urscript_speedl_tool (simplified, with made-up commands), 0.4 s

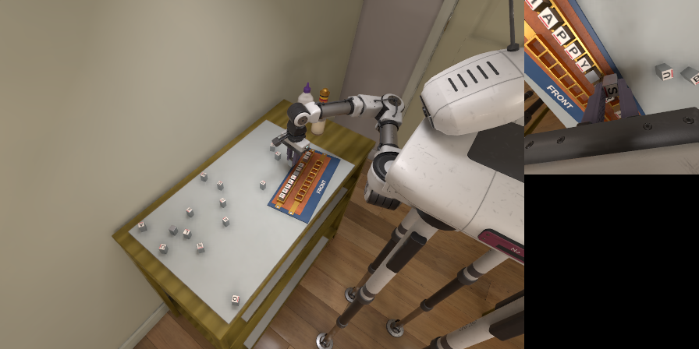R 130 864 816, -1 100 0, -68 0 73, 19. Base. Camera 967, 1 76 65, 100 -1 0

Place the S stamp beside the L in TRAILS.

speedl(in_tool([-0.257, 0.021, 0.014, 0.01, 0.00, -0.57]), a=5)
rq_move(254)
set_base([0.000, 0.000, 0.000])
